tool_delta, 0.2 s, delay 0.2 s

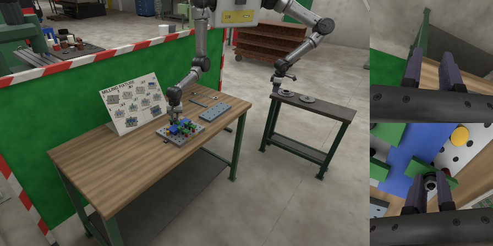R -68 770 1173, 0 100 0, -100 0 -2, 18. L 635 699 1423, 0 100 0, -45 0 -89, 28. Base. Camera 1739, 0 57 82, 100 1 0

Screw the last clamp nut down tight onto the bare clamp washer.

R501500500500501515482 L500500500 B500500500
